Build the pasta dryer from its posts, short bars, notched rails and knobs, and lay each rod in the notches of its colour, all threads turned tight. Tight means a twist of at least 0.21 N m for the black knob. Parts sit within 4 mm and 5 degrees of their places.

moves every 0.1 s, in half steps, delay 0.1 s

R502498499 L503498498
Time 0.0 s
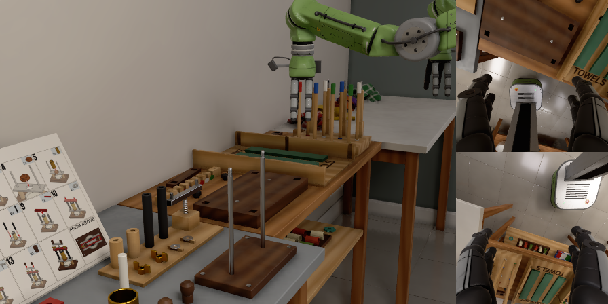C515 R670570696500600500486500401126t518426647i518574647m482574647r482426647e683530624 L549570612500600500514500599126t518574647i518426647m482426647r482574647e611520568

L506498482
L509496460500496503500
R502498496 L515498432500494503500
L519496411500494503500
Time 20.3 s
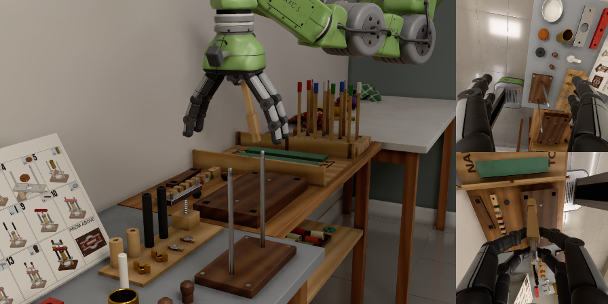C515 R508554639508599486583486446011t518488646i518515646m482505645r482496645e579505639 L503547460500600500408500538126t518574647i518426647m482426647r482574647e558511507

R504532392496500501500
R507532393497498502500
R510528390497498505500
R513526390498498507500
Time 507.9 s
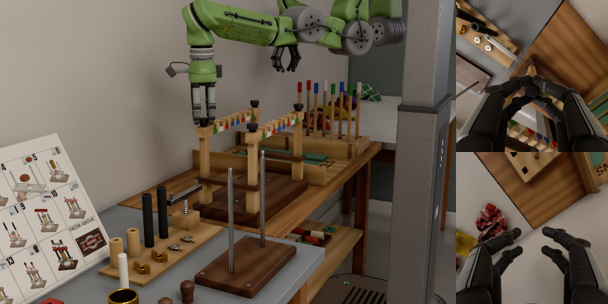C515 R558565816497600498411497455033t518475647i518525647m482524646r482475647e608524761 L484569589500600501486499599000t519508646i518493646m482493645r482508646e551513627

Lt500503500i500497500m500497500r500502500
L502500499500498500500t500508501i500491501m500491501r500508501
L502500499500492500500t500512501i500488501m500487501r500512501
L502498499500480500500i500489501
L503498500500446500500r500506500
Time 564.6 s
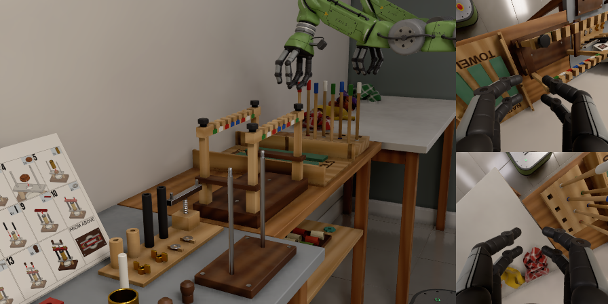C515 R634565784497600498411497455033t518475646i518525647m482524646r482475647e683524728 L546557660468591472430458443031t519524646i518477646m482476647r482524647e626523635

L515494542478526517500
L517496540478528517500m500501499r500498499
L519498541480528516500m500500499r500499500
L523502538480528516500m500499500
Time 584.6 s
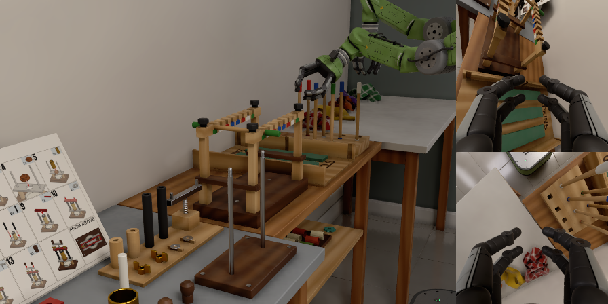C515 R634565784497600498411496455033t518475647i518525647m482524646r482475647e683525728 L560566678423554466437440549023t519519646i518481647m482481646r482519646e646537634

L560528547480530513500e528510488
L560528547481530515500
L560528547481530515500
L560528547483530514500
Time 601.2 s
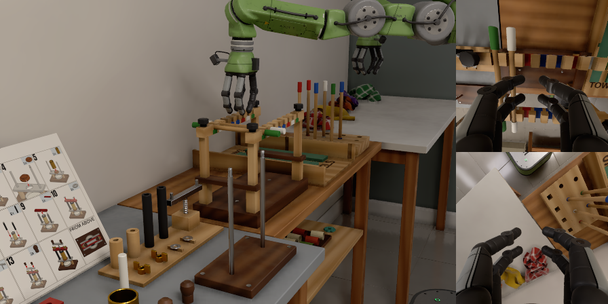C515 R634565783497600498411497455033t518475646i518525647m482524646r482475647e683525728 L508566610494600498546505588022t518518647i518481647m482481647r482518647e588509611

L555482605497496512500
L555484605500496516500
L554486603503498520500t500501500
L555488602508502527500
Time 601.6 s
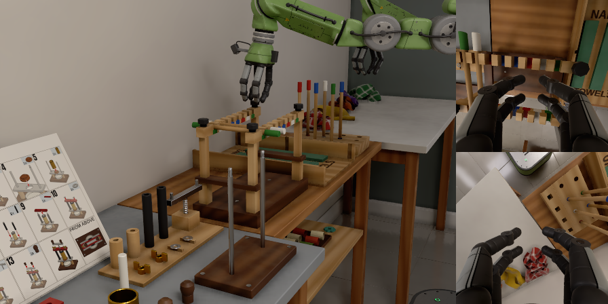C515 R634565784497600498411497455033t518475646i518525647m482524646r482475647e683525728 L519562632482598496543511590021t518518647i518481647m482481647r482518647e602519621

L557488601512504531500
L560490598515506534500
L560494595515508534500
L562498594515508534500
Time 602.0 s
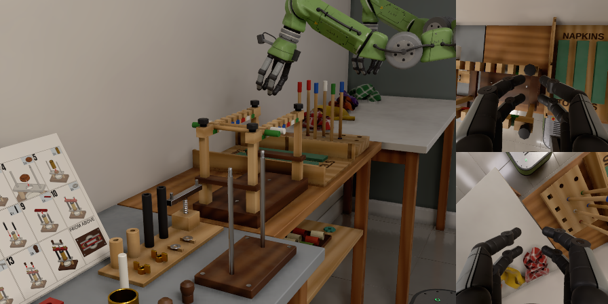C515 R634565784497600498411497455033t518475647i518525647m482524646r482475647e683525728 L530560653460591505543514589022t518519647i518481647m482481647r482518647e620531626

L564504590517510535500r500501500
L567510585517512535500
L574514577519512534500
L580516572520514532500
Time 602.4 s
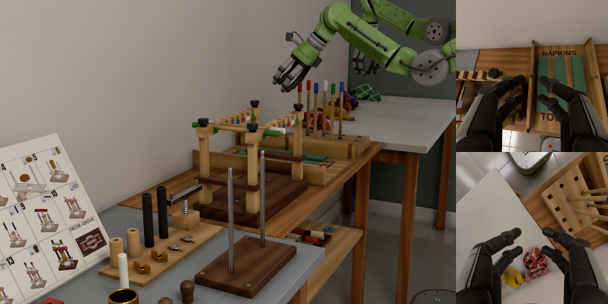C515 R634565784497600498411497455033t518475647i518525647m482524646r482475647e683525728 L543560673439577518545515588022t518519647i518481647m482481647r482519647e639544625

L583520569520514532500
L585524568520514532500
L585530565522516531500
L585540565522516528500
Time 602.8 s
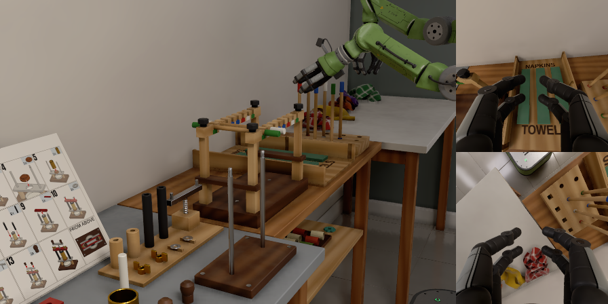C515 R634565784497600498411496455033t518475646i518525647m482524646r482475647e683525728 L561564688426557535550514585022t518519647i518481647m482481647r482519647e657552615

L581548563522516528500i500499500m500499500
L581554563524516527500
L580558562524516524500
L580560562525516521500
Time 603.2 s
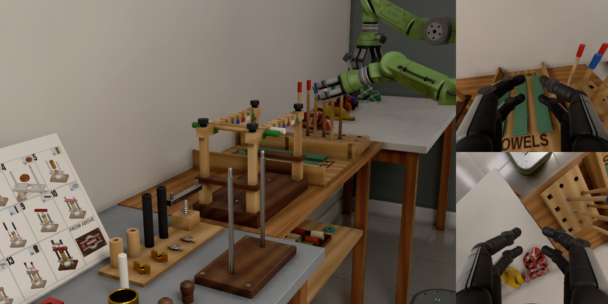C515 R634565784497600498411496455033t518475647i518525647m482524646r482475647e683525729 L578573702421535551557510582023t518519647i518481647m482480647r482519647e665557604

L578562560523516520500
L577564559524514517500
L574562558524512514500
L570556557523512513500
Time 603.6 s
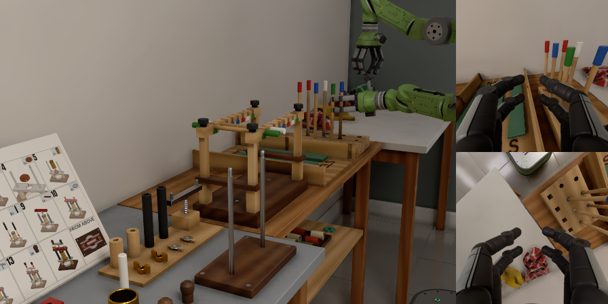C515 R634565784497600498411497455033t518475646i518525647m482524646r482475647e683525729 L595586715423515563564506577023t518519647i518480647m482480647r482519647e662562602

L561548548519510511500t500501500r500501500
L547538537515508506500
L524524527511506504500
L499510521
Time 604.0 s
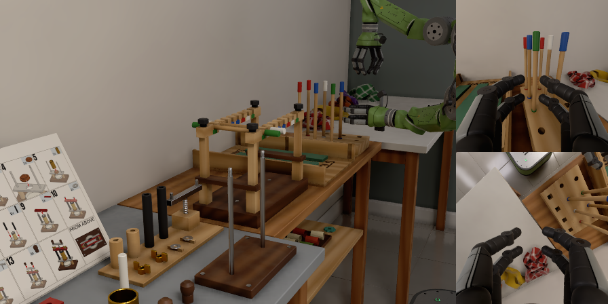C515 R634565784497600498411496455033t518475646i518525647m482524646r482475647e683525728 L606595725427501568568501573024t518520647i518480647m482480647r482520647e659565610

L487500516
L491498507
hold
L500498497
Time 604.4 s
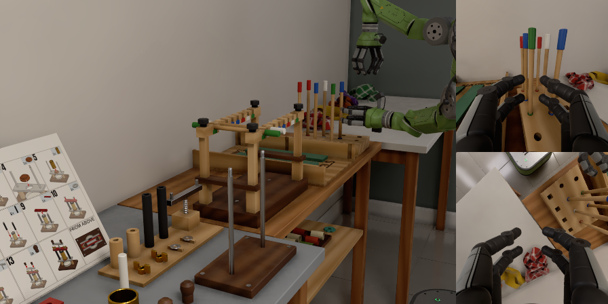C515 R634565784497600498411496455033t518475646i518525647m482524646r482475647e683525729 L605596728427500569569500573024t518520647i518480647m482480647r482520647e659565615

hold
hold
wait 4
L498500497
L496500495
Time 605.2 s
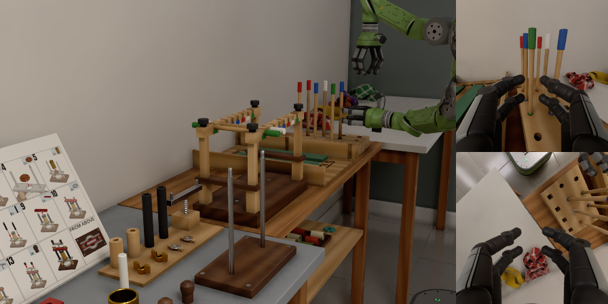C515 R634565784497600498411496455033t518475646i518525647m482524646r482475647e683525729 L605596728428500569569500572024t518520647i518480647m482480647r482520647e659565615

hold
hold
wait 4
L487498510
L475498523
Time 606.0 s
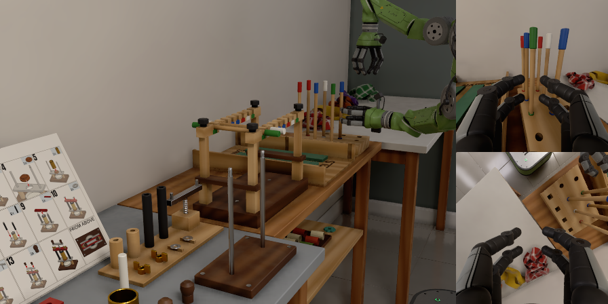C515 R634565784497600498411496455033t518475646i518525647m482524646r482475647e683525729 L604596728428500569569500572024t518520647i518480647m482480647r482520647e659565615

L466498532
L466500532
L470498526
L478498517
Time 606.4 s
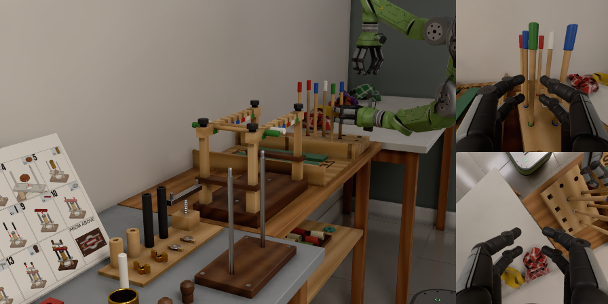C515 R634565784497600498411496455033t518475647i518525647m482524646r482475647e683525729 L598596734428500569569500572024t518520647i518480647m482480647r482520647e657565622

L489498509
hold
hold
Lt500497500i500504500m500504500r500496500
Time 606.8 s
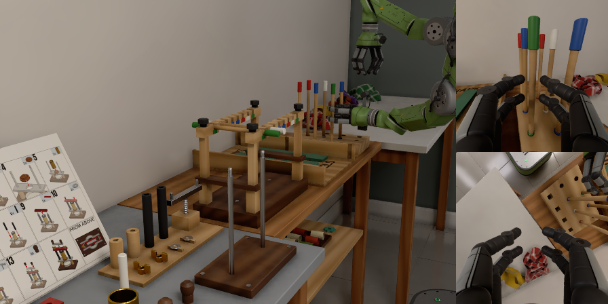C515 R634565784497600498411496455033t518475647i518525647m482524646r482475647e683525728 L594596737428500569569500572024t518520647i518480647m482480647r482520647e656565625

Lt500495500i500506500m500506500r500494500
Lt500495500r500494500
Lt500495500i500506500m500506500r500494500
Lt500495500i500506500m500506500r500494500
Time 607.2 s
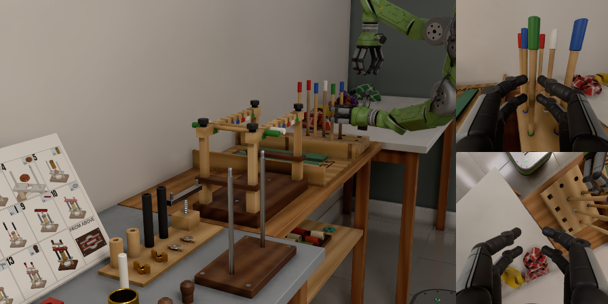C515 R634565784497600498411496455033t518475646i518525647m482524646r482475647e683525728 L594596737428500569569500572014t518515647i518486647m482485647r482515647e656565625

Lt500495500i500506500m500506500r500494500
Lt500498499i500504498m500504498r500496498
Lt500494497i500511495m500511495r500489495
Lt500489494i500517491m500517491r500482491
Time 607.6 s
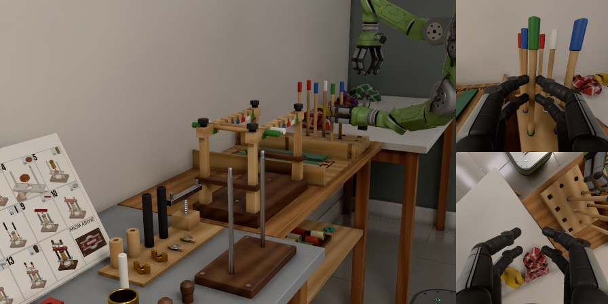C515 R634565784497600498411496455033t518475646i518525647m482524646r482475647e683525728 L595596737428500569569500572009t518513647i518488647m482488647r482513648e656565625

Lt500487494i500519491m500518491r500480490
Lr500481491
L500488497i500518492
L502478499
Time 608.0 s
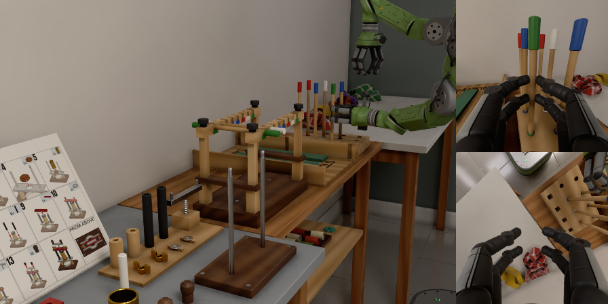C515 R634565784497600498411496455033t518475646i518525647m482524646r482475647e683525728 L595596737428500569569500572007t518512646i518489646m482489646r482512647e656565625

L502470499
L502466496
L500464497
L500462497
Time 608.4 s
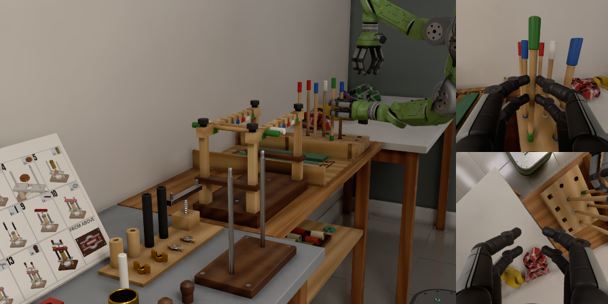C515 R634565784497600498411496455033t518475646i518525647m482524646r482475647e683525728 L595590737428500569569500572007t518512646i518489646m482489646r482512647e657565623

L500462497
L500466497
L500476497
L500486497
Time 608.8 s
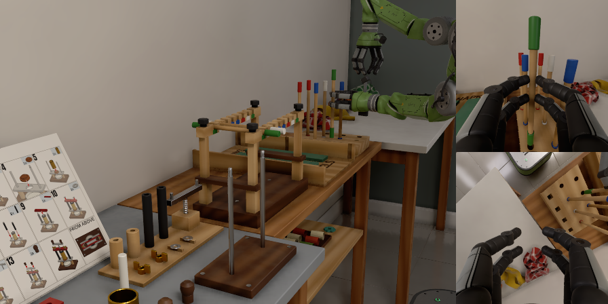C515 R634565784497600498411496455033t518475646i518525647m482524646r482475647e683525728 L594583737428500569569500572007t518512646i518489646m482489646r482512647e657564621

L502492499
hold
hold
hold
L494490489500500497500
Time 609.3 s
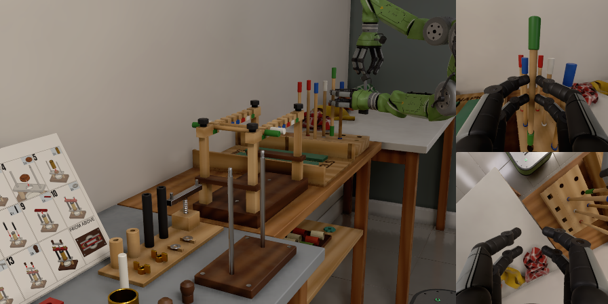C515 R634565784497600498411496455033t518475646i518525647m482524646r482475647e683525728 L595582737428500569569500572007t518512646i518489646m482489646r482512647e657564621

L484482480498498494500
L467476462491494489500
L456472448488492484500
L442466434484490480500
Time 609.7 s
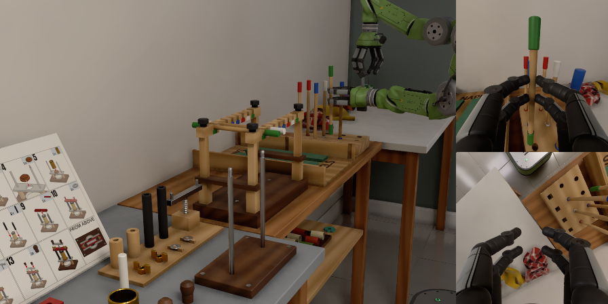C515 R634565784497600498411496455033t518475647i518525647m482524646r482475647e683525728 L591579733426506567567499574007t518512646i518489646m482489646r482512647e658563618

L434462427482490474500
L432460424479490471500
L435460424479490471500e500474500
L434460427480490468500e491480515
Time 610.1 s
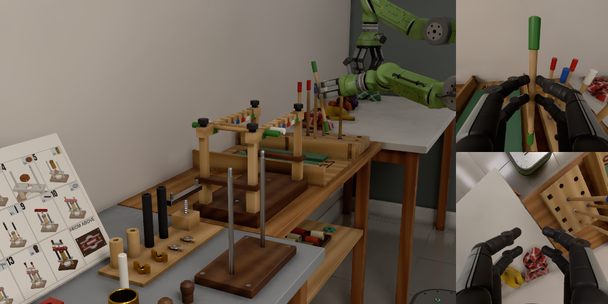C515 R634565784497600498411496455033t518475647i518525647m482524646r482475647e683525729 L577572719425527560562497579006t518512646i518489646m482489646r482512647e659558612

L435460431480490468500
L438460432480492468500
L441460432480492468500
L441458432480492468500
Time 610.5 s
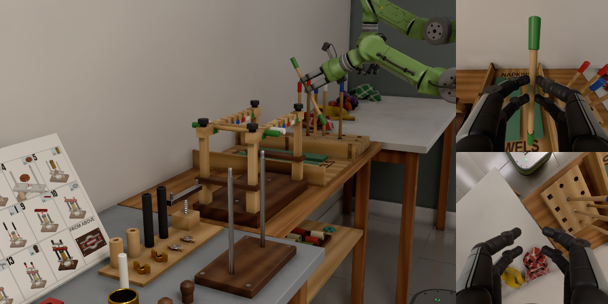C515 R634565784497600498411496455033t518475647i518525647m482524646r482475647e683524728 L563565704431552550556495583006t518512646i518489646m482489646r482512647e656553617

L440458430477492467500
L443460428478494466500
L446462425478494466500
L448470421478496466500
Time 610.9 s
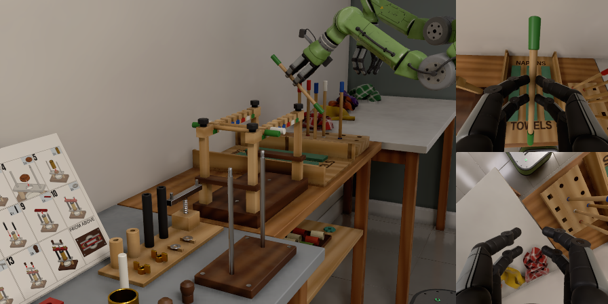C515 R634565784497600498411496455033t518475646i518525647m482524646r482475647e683524728 L551557689444574537551495586006t518512646i518489646m482489646r482512647e643545625

L450478417478496466500
L450490412481496466500
L450498407480498468500
L451508403478500466500
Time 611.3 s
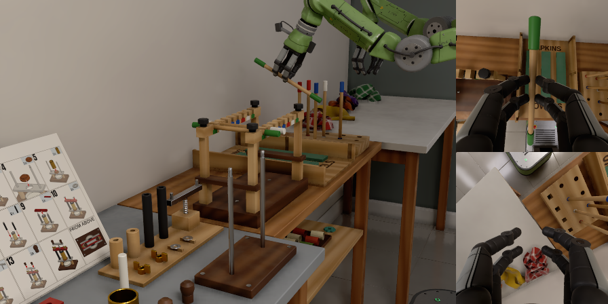C515 R634565784497600498411496455033t518475646i518525647m482524646r482475647e683524728 L540553672463590524548496588006t518512646i518489646m482489646r482512647e626532628

L453516402480500468500
L454524404481500469500
L456532410480502472500
L466538425481502476500
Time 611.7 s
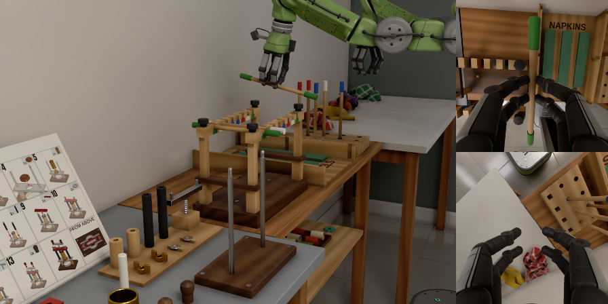C515 R634565784497600498411496455033t518475647i518525647m482524646r482475647e683524728 L530557651486598511547497588006t518512646i518489646m482489646r482512647e610520626

L475544443486502483500
L488544469491500489500
L498538488
L503524498
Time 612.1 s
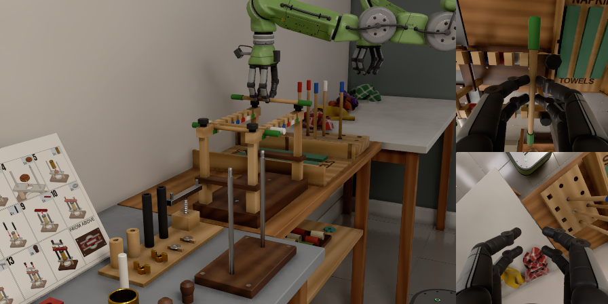C515 R634565784497600498411497455033t518475647i518525647m482524646r482475647e683524728 L524566638500600501548499588006t518512646i518489646m482489646r482512647e600514624

hold
L503500500
hold
hold
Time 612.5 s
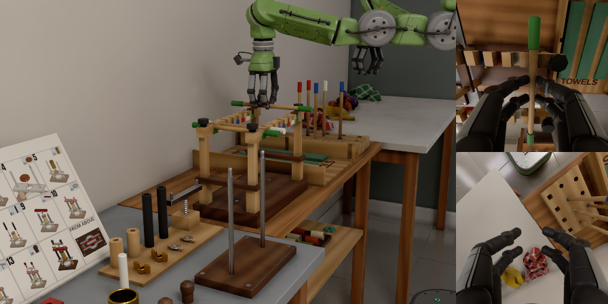C515 R634565784497600498411496455033t518475647i518525647m482524646r482475647e683524728 L525569638500600500548500588006t518512646i518489646m482489646r482512647e600516624

hold
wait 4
L504498502
hold
hold
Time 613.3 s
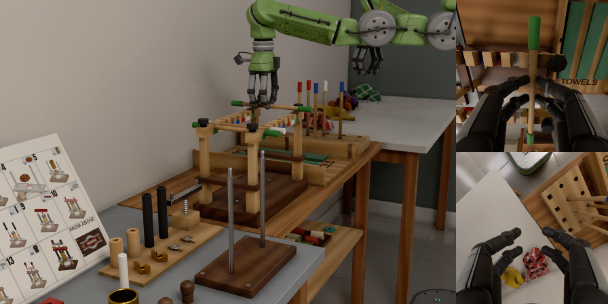C515 R634565784497600498411497455033t518475646i518525647m482524646r482475647e683524728 L525569639500600500548500588006t518512646i518489646m482489646r482512647e600516624

L503498498500502500500
hold
hold
hold
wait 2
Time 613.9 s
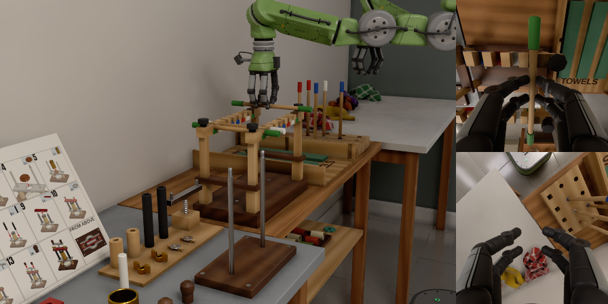C515 R634565784497600498411497455033t518475646i518525647m482524646r482475647e683524728 L525569638500600500549500587006t518512646i518489646m482489646r482512647e600516624

L504506499
L504512499500498500500
L504516499
L503516498500500503500
L503518498
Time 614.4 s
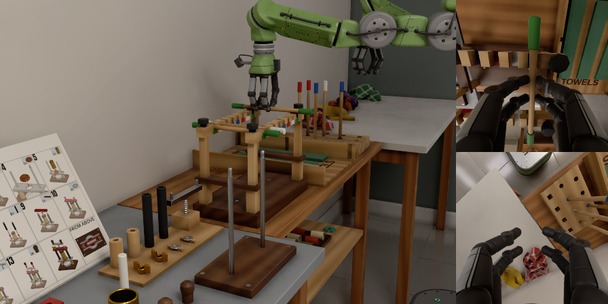C515 R634565784497600498411497455033t518475646i518525647m482524646r482475647e683524728 L525571639500600500548500588006t518512646i518489646m482489646r482512647e600517624

L503516500
L503510500
hold
hold
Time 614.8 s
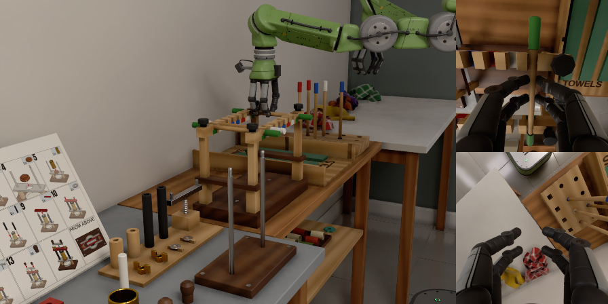C515 R634565784497600498411496455033t518475646i518525647m482524646r482475647e683524728 L525575638499600500548500588006t518512646i518489646m482489646r482511647e601520624

Lt500494498i500509497m500509497r500490496
Lt500501500i500501500m500501500r500499500
Li500499500m500499500r500501500
Lt500501500i500499500m500499500r500501500
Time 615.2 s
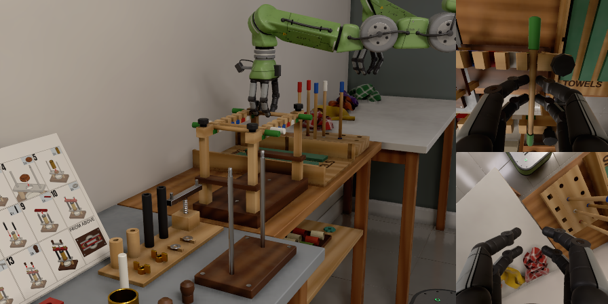C515 R634565784497600498411496455033t518475646i518525647m482524646r482475647e683524728 L525575638499600500548500588009t518513647i518488647m482488647r482513647e601520624

Lt500502500i500498500m500498500r500502500
Lt500503500i500498500m500498500r500503500
Lt500504499i500495499m500495499r500505499
Lt500503500m500496500r500504500
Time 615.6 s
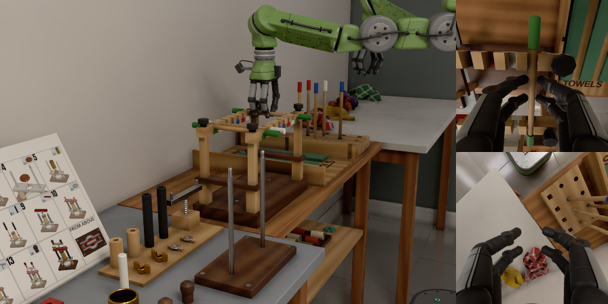C515 R634565784497600498411497455033t518475647i518525647m482524646r482475647e683524728 L525575638499600500548500588014t518516647i518486647m482486647r482515647e601520624

Lm500497500r500502500
hold
hold
L502498499
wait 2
L503478500
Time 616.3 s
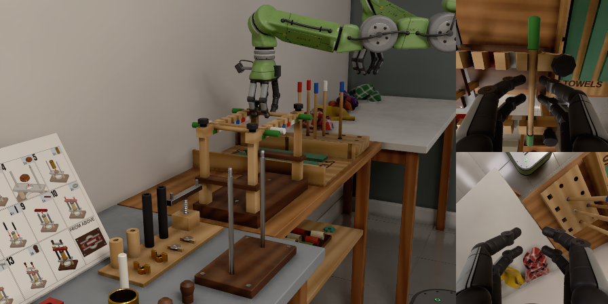C515 R634565784497600498411497455033t518475646i518525647m482524646r482475647e683524728 L525575638499600500548500588020t518518647i518482646m482482647r482518647e601520624

L506458501
L517454515502500506500
L535460531504498512500
L554460552506498518500
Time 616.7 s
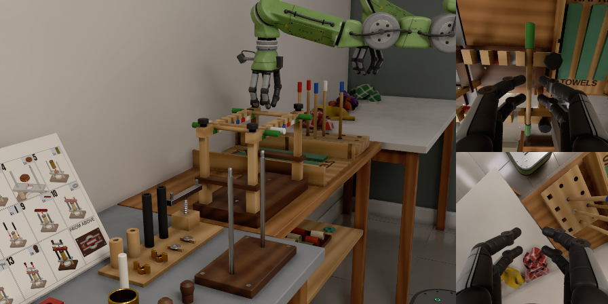C515 R634565784497600498411497455033t518475646i518525647m482524646r482475647e683524728 L527568641496600501548501588020t518518647i518482646m482482647r482518647e603518624

L564458564509500521500
L571462574509500521500
L575470578509500521500
L576480580508500519500
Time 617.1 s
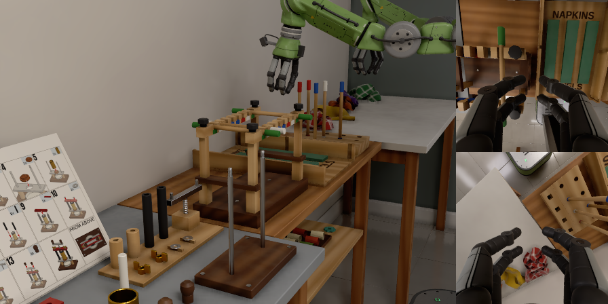C515 R634565784497600498411497455033t518475646i518525647m482524646r482475647e683524728 L540559655480598507547503588020t518518647i518482646m482482647r482518647e618524626

L575492581506500518500
L571504577509500521500
L565512569514502524500i500499500m500499500r500501500
L561520561517506528500
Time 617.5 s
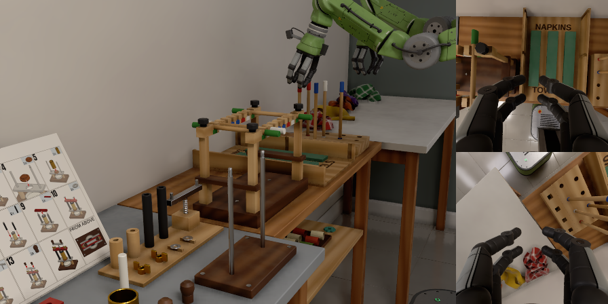C515 R634565784497600498411497455033t518475646i518525647m482524646r482475647e683524728 L555558672465593513546506588020t518518647i518482646m482482647r482518647e634532628

L556524555518506529500
L554528552519508531500
L551532551520508532500
L550538550520508532500
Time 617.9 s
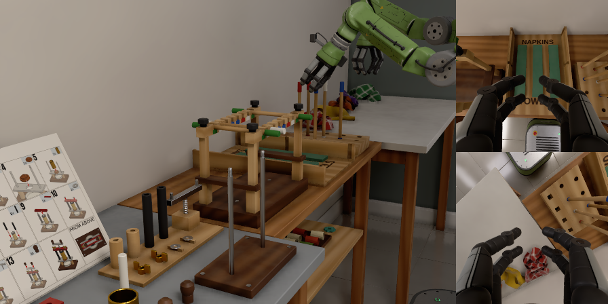C515 R634565784497600498411496455033t518475647i518525647m482524646r482475647e683524728 L566563684447581526550505587021t518518647i518481646m482481647r482519647e649544622

L551542549520508532500t500501500
L553544547520510532500
L553548547522510534500
L552552546522510534500
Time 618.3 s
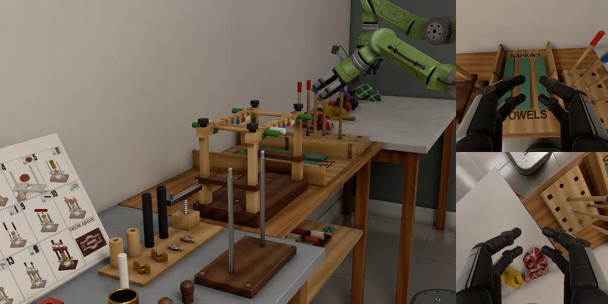C515 R634565784497600498411496455033t518475646i518525647m482524646r482475647e683524728 L576571695432562540554505584022t518519647i518481646m482481647r482519647e661552611

L554556546522512531500
L560556550522512531500
L563554554524512530500i500499500m500499500r500501500
L570550562525514529500
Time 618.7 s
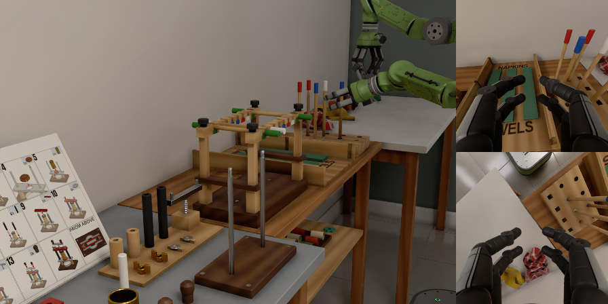C515 R634565784497600498411496455033t518475647i518525647m482524646r482475647e683524728 L588582706424538553559505581022t518519647i518481646m482481647r482519647e664557602

L573546570524514527500
L574538574523512523500
L572532575522510518500
L568526573520510515500
